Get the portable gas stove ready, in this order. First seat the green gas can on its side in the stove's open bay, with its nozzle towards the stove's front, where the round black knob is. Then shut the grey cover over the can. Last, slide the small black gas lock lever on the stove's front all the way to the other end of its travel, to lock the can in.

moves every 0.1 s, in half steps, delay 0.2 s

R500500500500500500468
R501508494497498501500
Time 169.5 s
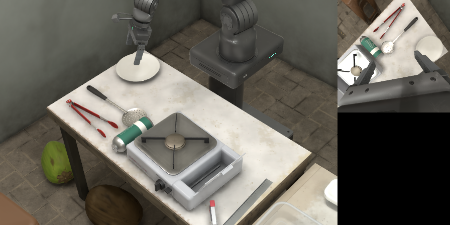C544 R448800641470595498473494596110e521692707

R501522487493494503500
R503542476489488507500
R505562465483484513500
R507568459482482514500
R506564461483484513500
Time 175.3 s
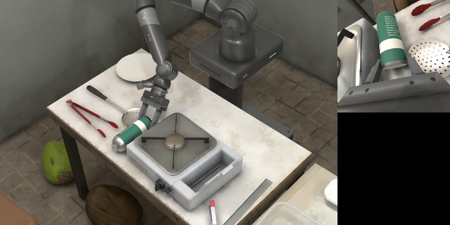C544 R454863610459570442432519571065e459771728

R491398511
R490394508
R497394498
R504398482
R520418453501500503500
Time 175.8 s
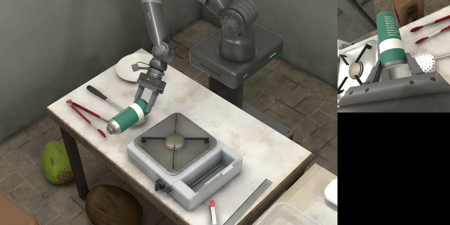C544 R453839611459570442432519571064e470742729

R533440429502500504500
R545468410502500504500
R550486406502500504500
R553498404505500503500
R555498405
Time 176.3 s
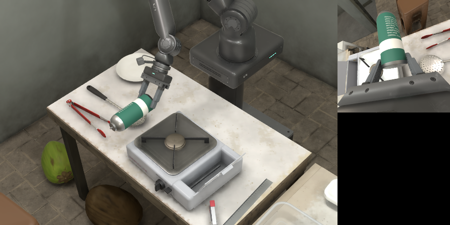C544 R460826596458571444432516572064e472728714

R560498408502500504500
R566498414502500504500
R574500419505500503500
R579500427505500503500
R587498437504500505500e512504383
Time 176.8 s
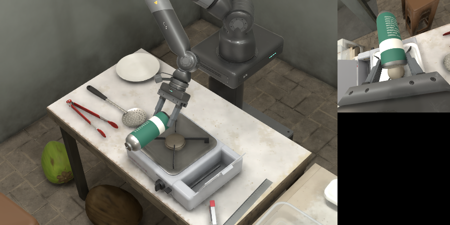C544 R477827571456573448433511573064e466728676

R593498443504500505500e519506387
R599498451505502503500e527504389
R601498459505500503500e534504394
R606498467505500503500
R605498472505500503500
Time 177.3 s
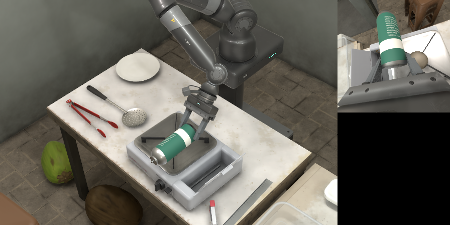C544 R501827558453575453433505574064e471729647

R598498476503500502500
R585500480503500502500
R563500485
R544498490502500501500
R520498494
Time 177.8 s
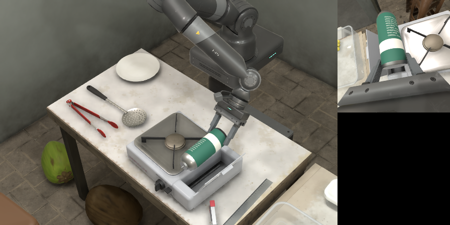C544 R522827552452576456434501575064e481729629

hold
R500498500
hold
R500498500499502502500
R500498500
hold
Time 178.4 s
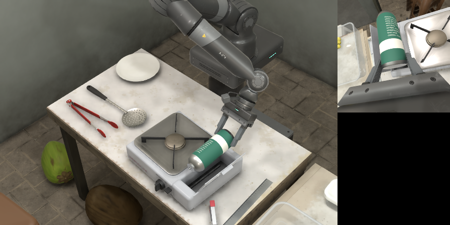C544 R526827551452576457434500575064e484730624

hold
hold
R499504502504500498500
R497512501508500491500
R496524500515500483500e469528511
R494532501518500478500
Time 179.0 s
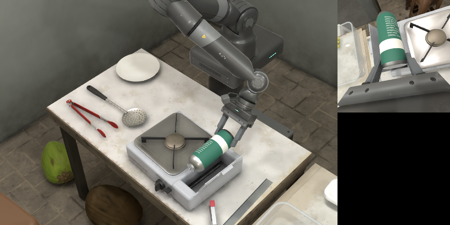C544 R526829551454579460434500576065e483731624

R496538502518500478500
R496542502516500482500
R497550501509502489500
R497556501503502495500
R502554501
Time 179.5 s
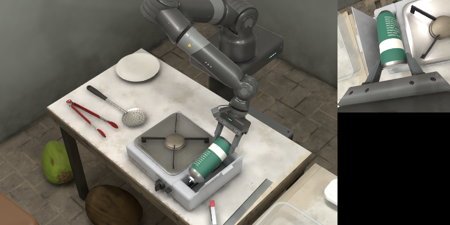C544 R525839552469591473435500576065e475741625

R499546502
R502536501
R500526500
R500514500
hold
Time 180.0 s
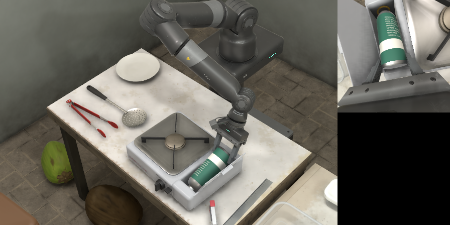C544 R525851552469591474435500576064e475748620

hold
R500502500502500501510
R500502500502500501504
hold
hold
hold
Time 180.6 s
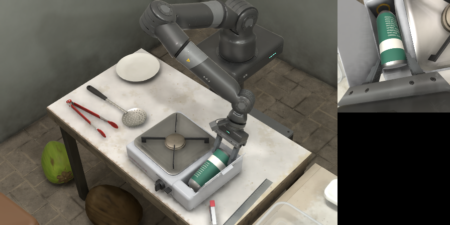C544 R525851552469591473435500576064e475748620

hold
hold
hold
R499486497499500502460
R499472494498500503500e503488507
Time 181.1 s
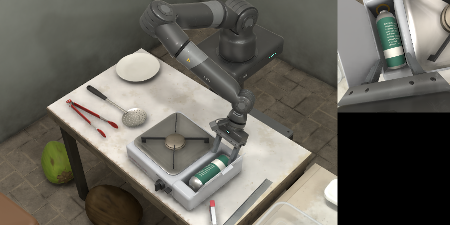C544 R525851552469591474435500576068e475748620

R492470486492500509500
R487480475485500517500
R482486468481500523500
R482488465479498527500
R481490467480498525500
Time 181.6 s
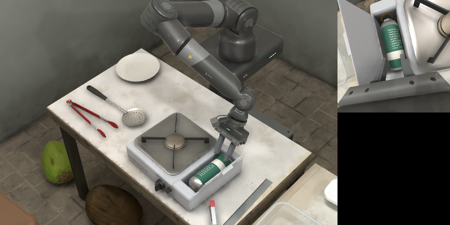C544 R524847549463588469435500576032e476745620

R485492472482500522500
R489492479486500515500
R491494487491500511500
hold
hold
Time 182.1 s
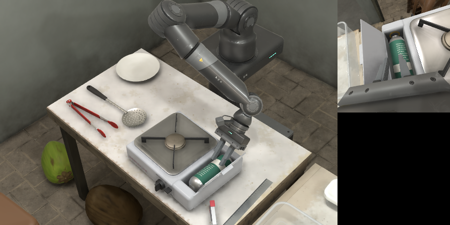C544 R519844541448572455434500575028e483744613

hold
R500500500
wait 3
R506484501
R513464501
R525438502497500501500
R536426499496498502500e521458511
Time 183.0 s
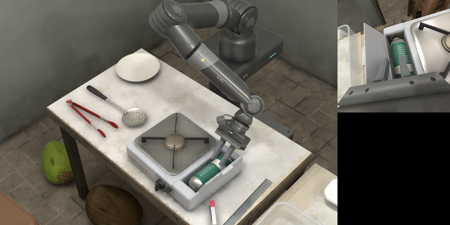C544 R520842541447571454434500575028e483743613

R552434485e531470491
R561460470e539492468
R552498469
R534526479
R515538491
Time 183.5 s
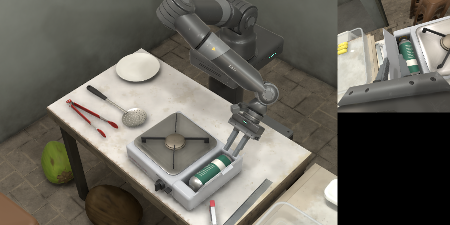C544 R533829537446570452434500575028e492737610

R507534497
R502522501
hold
hold
hold
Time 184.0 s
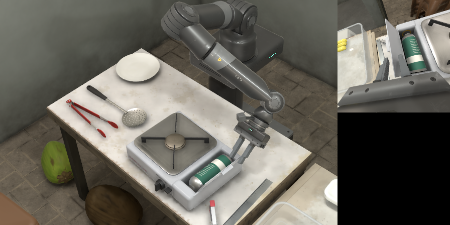C544 R535836536446569452434500575028e493741606

R489498514
R476498527
R467500538
R465504541503500499500
R462510542
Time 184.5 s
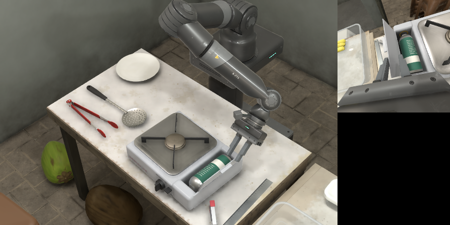C544 R532836539446570452434500575028e492740608

R463518540502500497500e466502531
R467528538e468512525
R473532532501500498500e473516516
R477532526503500499500
R480528521
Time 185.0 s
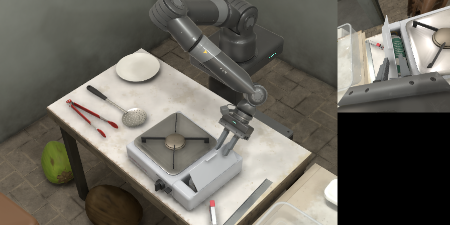C544 R522841550448571453434500575028e483740617

R485528517501500498500
R489530514501500498500
R490530512502502497500
R493526507
R497516505501500498500
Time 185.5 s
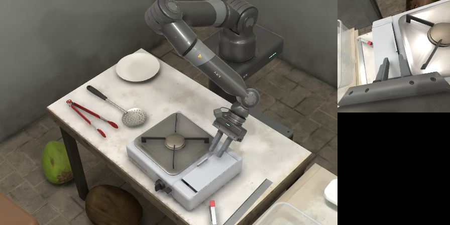C544 R518848554448572454434500575028e480743618

hold
R500502500
hold
R500498500502500501472
R498484499
R494468494501500498500
R472462480508500491500
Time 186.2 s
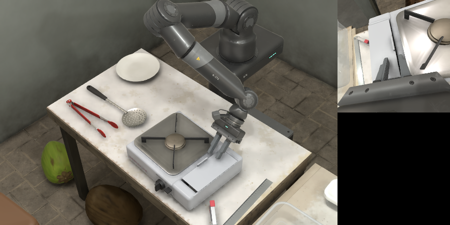C544 R518850555449573455434500575028e479744618

R448466463512500484500
R429480448518500478500e465490556
R421492441520500475500e463510543
R416498438523500474500e468524529
R415496440520500475500e470532517
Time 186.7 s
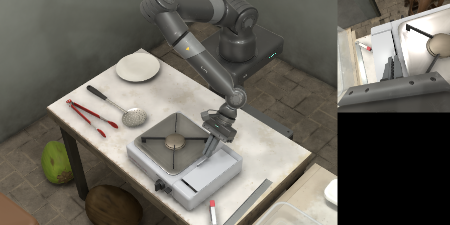C544 R507843547458583463434500575000e473740629

R415496440520500475500e473544505
R420498440521498473500e478556491
R427506447523498474500e482564479
R437516458522500476500e490564470
R453528470519500477500e501552465
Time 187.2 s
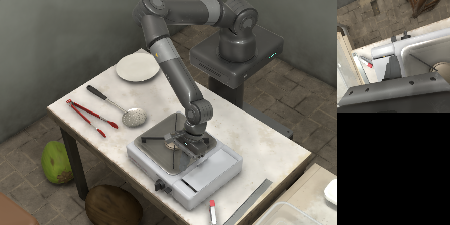C544 R488843532476595479434500575000e468749630

R468534483517500480500e508536465
R482532491514500485500e508530472
R489524495509500489500e504526482
R494514499
R497504501501500498500
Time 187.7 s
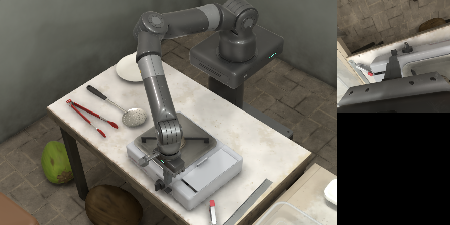C544 R477849525495600496434500575000e468761622

hold
hold
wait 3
R500518500500498500500e506498494
R500536500e510496488
R500542500
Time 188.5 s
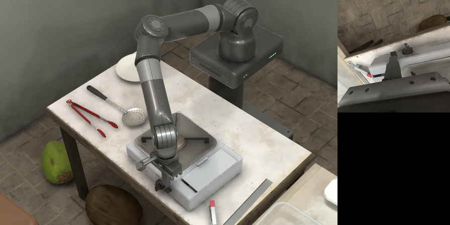C544 R476851525498600498434500575000e468763621

R500538500
R502536501
R502534501
R502534501
R502532501
